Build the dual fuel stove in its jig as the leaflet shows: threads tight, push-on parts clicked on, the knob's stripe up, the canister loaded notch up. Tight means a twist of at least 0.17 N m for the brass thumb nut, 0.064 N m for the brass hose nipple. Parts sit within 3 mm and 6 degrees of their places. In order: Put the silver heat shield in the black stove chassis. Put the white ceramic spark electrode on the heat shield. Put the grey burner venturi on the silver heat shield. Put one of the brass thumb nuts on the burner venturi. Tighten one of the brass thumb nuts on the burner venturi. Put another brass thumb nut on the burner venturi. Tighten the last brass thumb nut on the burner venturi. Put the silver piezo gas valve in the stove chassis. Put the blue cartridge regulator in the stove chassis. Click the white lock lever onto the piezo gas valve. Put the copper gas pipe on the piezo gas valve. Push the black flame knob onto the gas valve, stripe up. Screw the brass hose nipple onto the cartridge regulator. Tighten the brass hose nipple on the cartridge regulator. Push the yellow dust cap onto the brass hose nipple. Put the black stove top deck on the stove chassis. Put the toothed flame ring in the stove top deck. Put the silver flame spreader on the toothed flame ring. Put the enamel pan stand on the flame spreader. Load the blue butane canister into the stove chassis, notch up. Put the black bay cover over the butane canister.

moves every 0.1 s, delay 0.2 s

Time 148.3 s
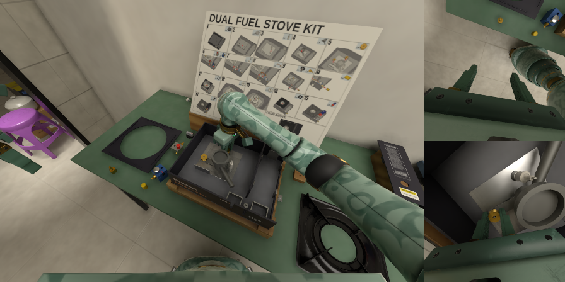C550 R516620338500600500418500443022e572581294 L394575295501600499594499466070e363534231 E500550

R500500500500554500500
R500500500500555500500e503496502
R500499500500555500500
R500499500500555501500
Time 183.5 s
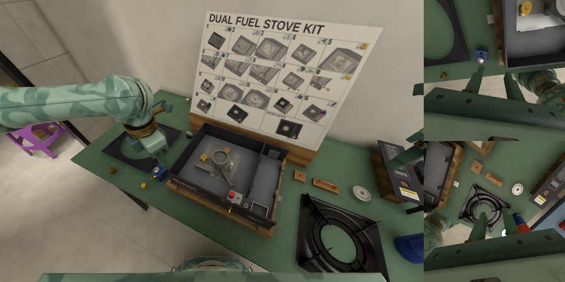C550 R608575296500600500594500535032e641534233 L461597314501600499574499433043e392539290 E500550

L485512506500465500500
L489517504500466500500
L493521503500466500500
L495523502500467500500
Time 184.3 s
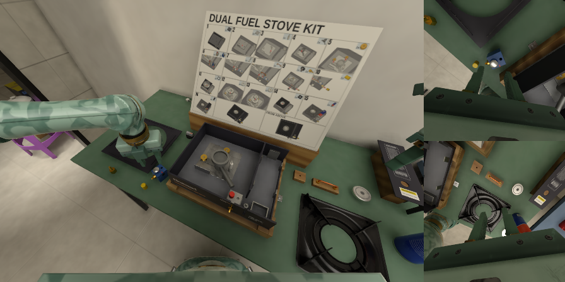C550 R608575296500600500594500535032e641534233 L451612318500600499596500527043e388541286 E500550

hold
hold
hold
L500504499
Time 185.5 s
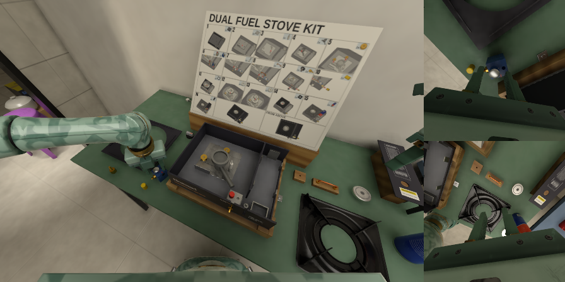C550 R608575296500600500594500535032e641534233 L451624317500600500594500533043e389548286 E500550

hold
hold
L500500500500500500460
L500500500500500500460
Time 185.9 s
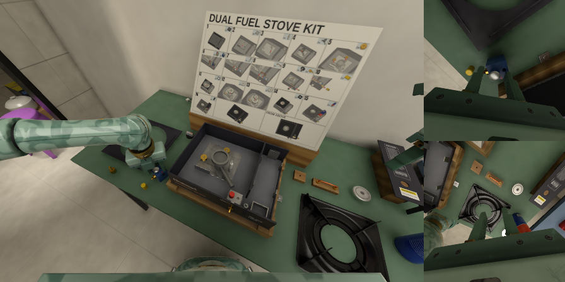C550 R608575296500600500594500535032e640534233 L451624317500600500594500533043e389548286 E500550

L500500499500500500471
hold
L500499499
hold
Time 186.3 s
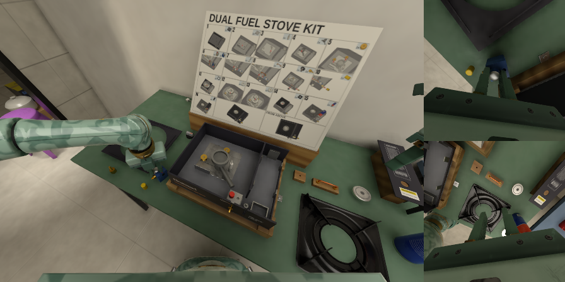C550 R608575296500600500594500535032e640534233 L451625317500600500594500533021e389548286 E500550

L500496500
L500492500
L500487500
L500483500
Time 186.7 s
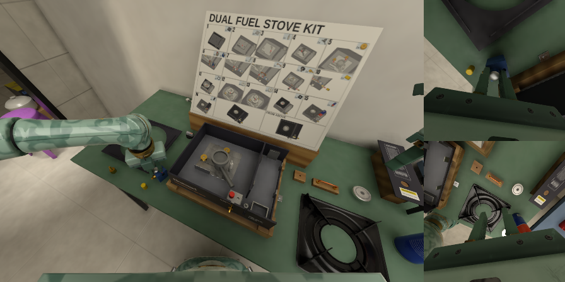C550 R608575296500600500594500535032e641534233 L451624317500600500594500533021e389548286 E500550

L500482500
L500485499
L500491499
hold
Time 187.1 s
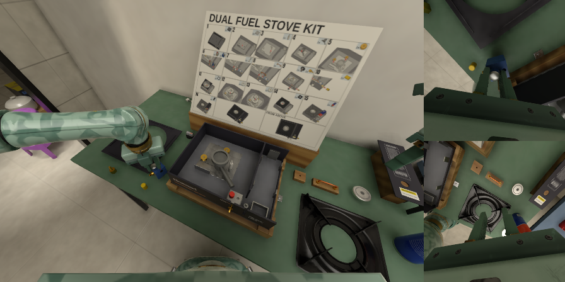C550 R608575296500600500594500535032e641534233 L451617317500600500594500533021e388545286 E500550

L500498500
hold
hold
L501497500500505500500
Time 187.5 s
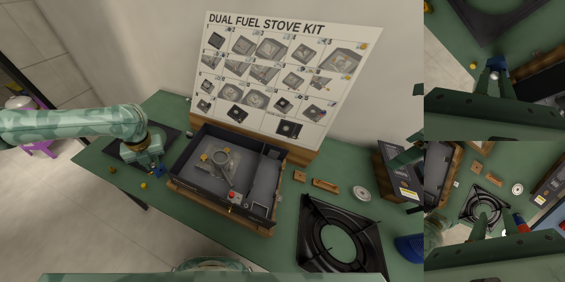C550 R608575296500600500594500535032e641534233 L451616317500600500594500533021e388543286 E500550

L501495499500511500500
L502492499500520500500
L502489498500527500500
L503487498500531500500
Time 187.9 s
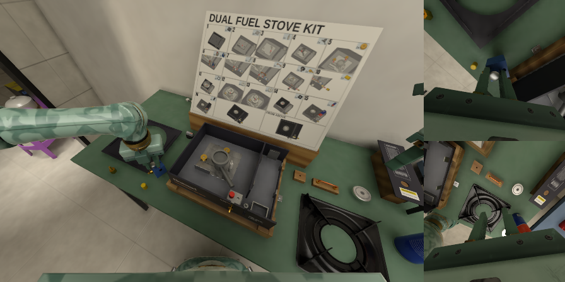C550 R608575296500600500594500535032e641534233 L451615317500600500597500522021e388543286 E500550

L503486498500533501500
L503486498500534501500
L503486498500534500500
L503486499500534500500
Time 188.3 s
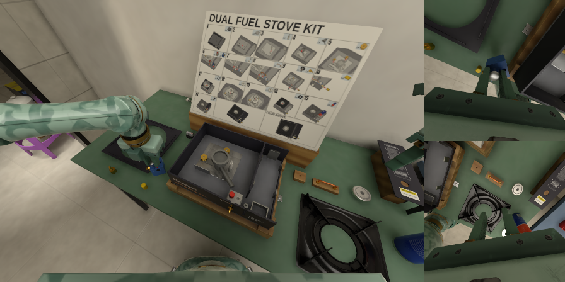C550 R608575296500600500594500535032e641534233 L453609317500600500597500477021e388542286 E500550

L503486498500535500500
L503485498500535500500
L502486498500534501500e501502501
L503486498500534501500e500502501
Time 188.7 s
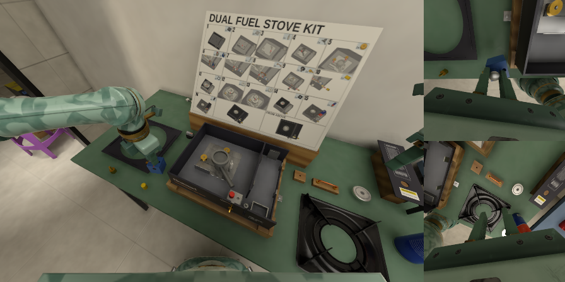C550 R608575296500600500594500535032e641534233 L454604316500600500573499432021e388541286 E500550

L503486498500534500500
L503486498500535500500
L503486498500534500500
L503486498500534500500
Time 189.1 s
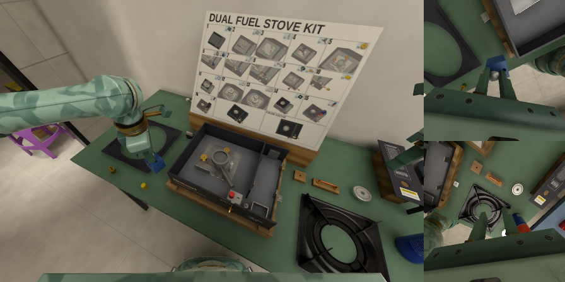C550 R608575296500600500594500535032e641534233 L455598315500600500532500405021e388541287 E500550

L503486498500534501500
L503486498500534501500
L503486498500535500500
L503486498500535500500
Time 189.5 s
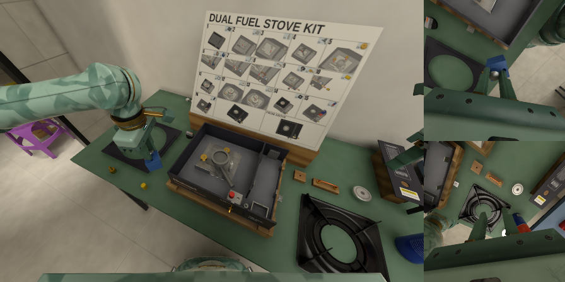C550 R608575296500600500594500535032e641534233 L456592315500600500482500402021e389540287 E500550

L503486498500534500500
L503486498500534500500
L503486498500535500500
L504487498500535501500
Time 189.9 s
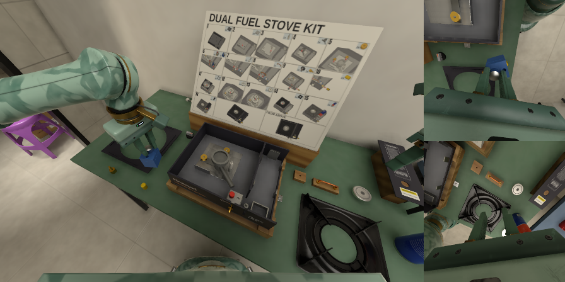C550 R608575296500600500594500535032e641534233 L457586314500600500437500423021e390540288 E500550

L504489498500534501500
L506491497500534500500e507507505
L508493496500534500500
L509495495500534500500
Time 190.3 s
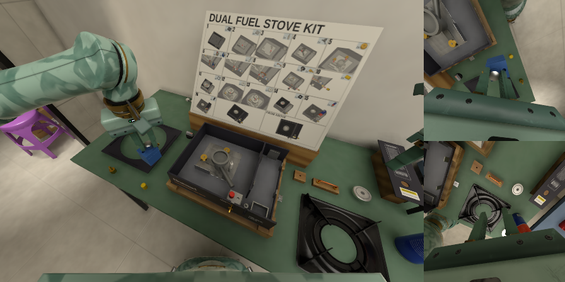C550 R608575296500600500594500535032e640534233 L459581313499600500407500464021e392540290 E500550

L511497494500534500500
L511499493500534500500
L512499493500534500500
L512499493500535501500
